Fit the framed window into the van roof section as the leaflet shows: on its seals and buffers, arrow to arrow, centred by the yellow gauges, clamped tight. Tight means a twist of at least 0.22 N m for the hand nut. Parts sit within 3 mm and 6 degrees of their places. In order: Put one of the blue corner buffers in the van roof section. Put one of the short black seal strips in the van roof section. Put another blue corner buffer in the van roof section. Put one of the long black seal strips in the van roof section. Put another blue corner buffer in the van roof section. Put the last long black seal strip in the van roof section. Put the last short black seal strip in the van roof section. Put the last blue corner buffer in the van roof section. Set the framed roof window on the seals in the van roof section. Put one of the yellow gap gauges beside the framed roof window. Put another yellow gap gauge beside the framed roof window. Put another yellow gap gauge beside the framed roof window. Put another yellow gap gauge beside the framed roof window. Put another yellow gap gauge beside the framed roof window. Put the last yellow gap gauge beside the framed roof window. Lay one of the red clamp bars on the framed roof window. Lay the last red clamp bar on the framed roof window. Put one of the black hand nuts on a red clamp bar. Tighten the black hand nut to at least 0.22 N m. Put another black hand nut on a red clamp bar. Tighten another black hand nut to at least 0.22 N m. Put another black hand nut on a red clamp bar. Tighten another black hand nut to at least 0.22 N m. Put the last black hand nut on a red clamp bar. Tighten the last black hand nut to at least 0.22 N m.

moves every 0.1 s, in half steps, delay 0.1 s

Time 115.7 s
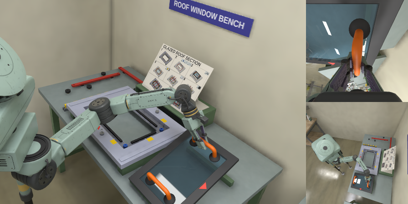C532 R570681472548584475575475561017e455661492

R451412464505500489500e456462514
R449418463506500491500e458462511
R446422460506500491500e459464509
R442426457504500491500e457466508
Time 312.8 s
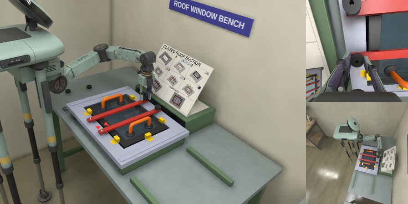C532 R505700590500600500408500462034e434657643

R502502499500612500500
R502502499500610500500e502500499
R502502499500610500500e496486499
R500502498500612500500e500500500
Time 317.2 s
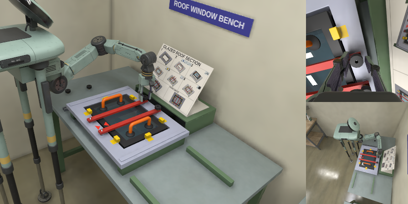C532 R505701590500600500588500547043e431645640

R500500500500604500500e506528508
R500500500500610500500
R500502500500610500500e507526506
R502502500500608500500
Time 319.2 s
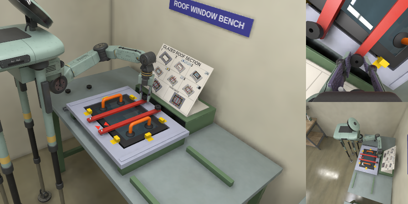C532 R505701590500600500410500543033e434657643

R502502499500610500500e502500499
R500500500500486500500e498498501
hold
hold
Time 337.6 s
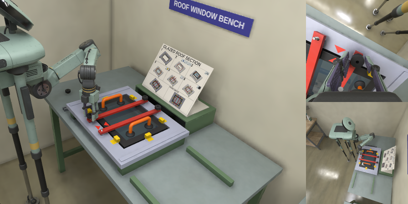C532 R436700533500600500401500510044e418646622

R500500500500394500500e500500502
R500500500500394500500e500500500
R500500500500390500500e502502500
R500500500500390500500e502504500
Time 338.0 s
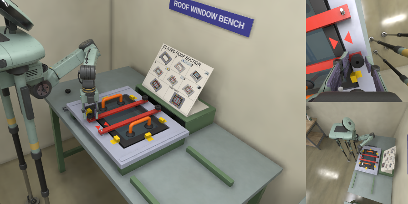C532 R436700533500600500418500443044e418646622

R500500500500392500500e498496500
R500500500500394500500e500500500
R500500500500394500500e498496501
R500500500498394500500e498498501
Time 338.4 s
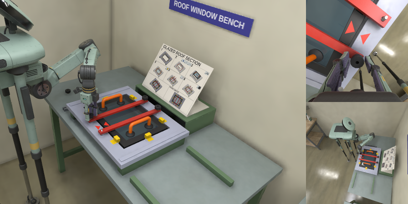C532 R435700533500600500496500400044e418645622

R500500500500392500500e504508501
R500500500500392500500e502502500
R500500500500392500500e498498500
R500500500500390500500e500500500
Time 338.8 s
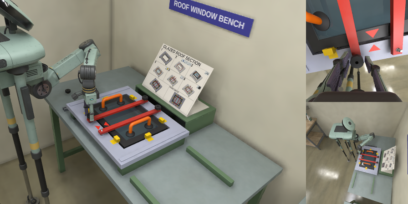C532 R435700533500600500562500421044e418645622

R500500500500390500500e496494501
R500500500500408500484
R500500500500484500500
R500500500500566500500
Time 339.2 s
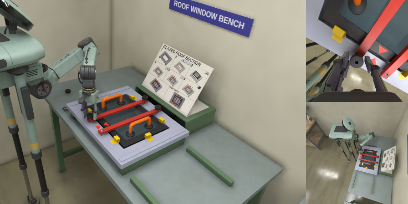C532 R435700533500600500590500457035e417644621

R500500500500604500500
R500500500500612500500
R500500500500610500500e523548497
R502502500500610500491e508518500
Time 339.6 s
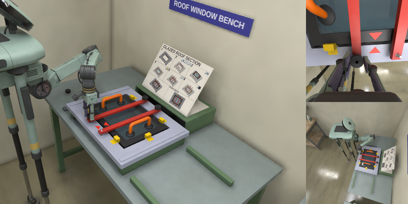C532 R435700533500600500529500404034e424656621

R502502500500608500500e500500502
R502502500500610500500e502506500
R502502500500610500500e500502502
R502502500500608500500e500502502
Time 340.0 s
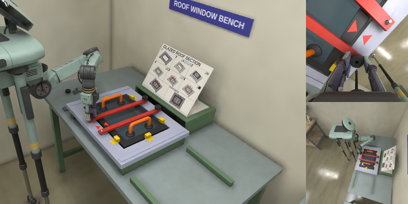C532 R435700533500600500458500409033e424656621

R502502500500608500500e500502502
R502502500500612500500e498496501
R502502500500608500500e500500500
R502502500500610500500e498498501
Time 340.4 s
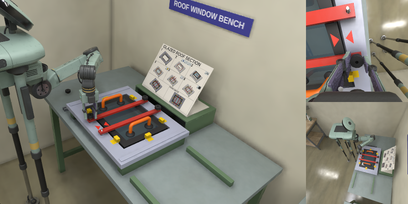C532 R435700533500600500405500470033e424656621

R502502500500610500500e500502500
R502502500500610500500e500500500
R502502500500608500500e498496500
R502502500500608500500e500502500
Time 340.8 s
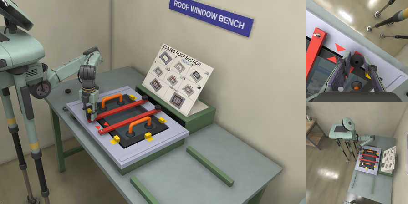C532 R435700533500600500413500550033e423656621

R502502500500610500500e498498501
R502502500500608500500e500500498
R502502500500608500500e500500498
R502502500500612500500e499494498
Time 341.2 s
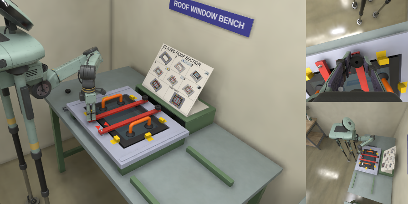C532 R435700533500600500479500598033e423656621

R502502500500608498500e503504497
R502502499500610498500e500498498
R502502499500610500500e500498498
R502502499500610500500e500498500
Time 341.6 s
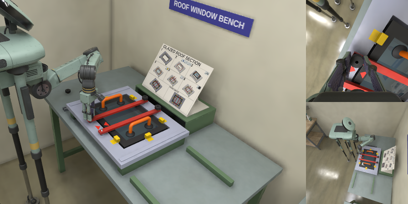C532 R435700533500600500558500582033e424656621

R502502500500610498500e509518496
R502502500500600498500
R502502500500566500500
hold
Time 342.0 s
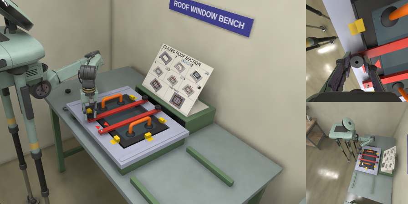C532 R435700533500600500597500525033e426662620

hold
hold
R500502500500454498510e486470505
R500502500500408498500
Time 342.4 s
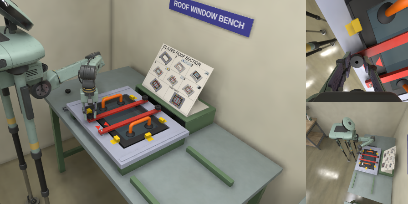C532 R435700533500600500589499546038e425660621

R502500499500390500500e474442506
R500500498500390500500e470436507
R500500500500388500500
R498500501498388500500e479466501
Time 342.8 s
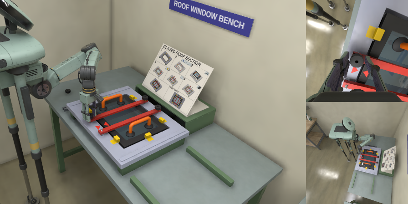C532 R435700533500600501536499593044e420648621

R500498500498388500500e489486504
R500500500500392500500e500500502
R500500500500394500500e502504500
R500500500500390500500e496492501
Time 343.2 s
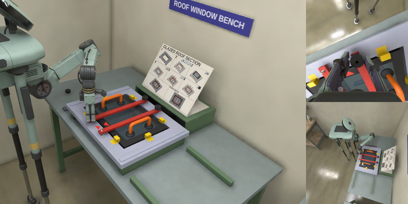C532 R435700533500600500455500589044e419646622

R500500500500388500500e500498500
R500500500500390500500e506510501
R500500500500392500500e500500500
R500500500500390500500e500500500
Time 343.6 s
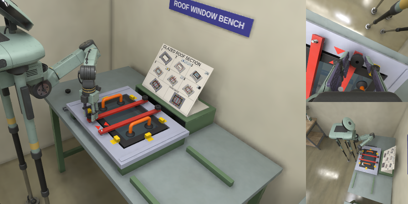C532 R435700533500600500404500526044e418646622

R500500500500390500500e498496501
R500500500500390500500e498496500
R500500500500392500500e504508501
R500500500500394500500e502504500
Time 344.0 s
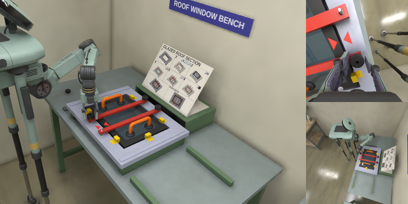C532 R435700533500600500416500446044e419646622

R500500500500392500500e498498500
R500500500500390500500e500500500
R500500500500392500500e502502500
R500500500500392500500e502502500
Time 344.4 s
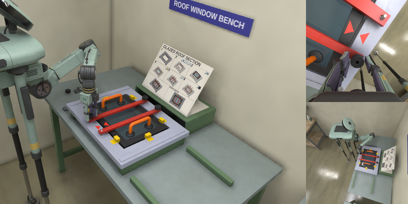C532 R435700533500600500482500402044e418646622

R500500500500390500500e502506500
R500500500500390500500e496494499
R500500498500390500500e498496501
R500500500500390498500e492486500
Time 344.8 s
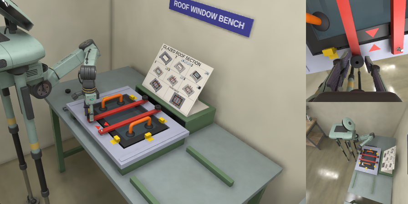C532 R435700533500600500561500421044e418645622

R500500500500392500500e496492501
R500500500500408500484e496492501
R502500500500484500500
R500500500500564500500
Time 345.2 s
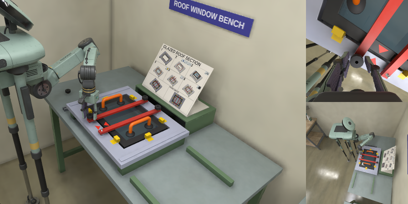C532 R435700533500600500590500455036e418645622

R500500500500602500500
R500502500500610500500
R500502500500612500500e517536498
R500502500500612500500e506514499
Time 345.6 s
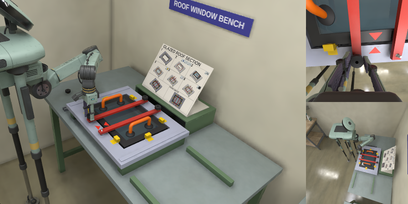C532 R435700533500600500529500404034e423655621

R500502500500610500492e500500502
R500502500500610500500e500502500
R500502500500612500500e500502500
R500502500500612500500e498498501
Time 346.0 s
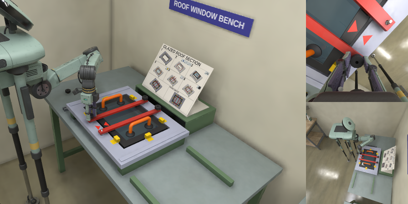C532 R435700533500600500457500410034e424656621

R502502500500608500500e502504499
R502502500500610500500e498496501
R501502502500610500500e498498501
R501502502500610500500e500504500
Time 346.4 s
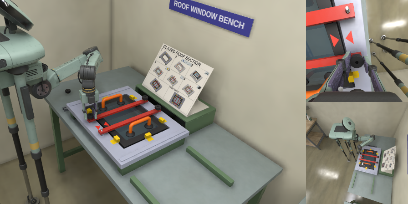C532 R435700533500600500404500471034e423655621

R502502500500610500500e500500500
R502502500500610500500e502504499
R502502500500608500500e498498500
R502502500500608500500e500502500
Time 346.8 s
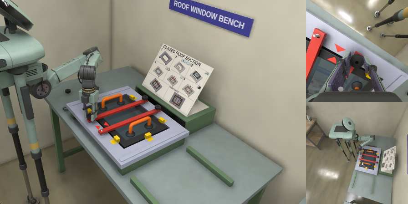C532 R435700533500600500419500559034e423656621

R502502500500610500500e500500500
R502502500500612500500e498496500
R502502500500610500500e502504499
R502502500500610500500e500500500
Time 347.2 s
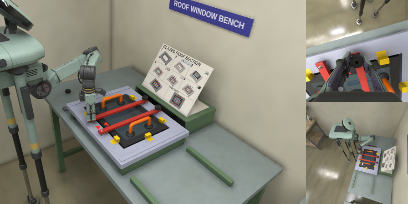C532 R435700533500600500480500598034e423656621

R502502500500608500500e500500498
R502502500500610500500e500500500
R502502499500608500500e505506497
R502502499500610500500e504508499
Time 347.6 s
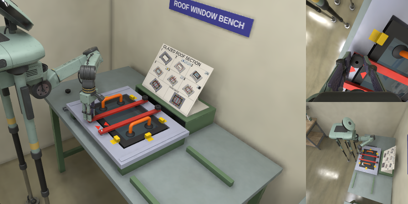C532 R435700533500600500567500574034e424656621

R502502499500608500500e511522496
R502502499500600500500
R502502499500564500500e514528495
R502502499500522500500
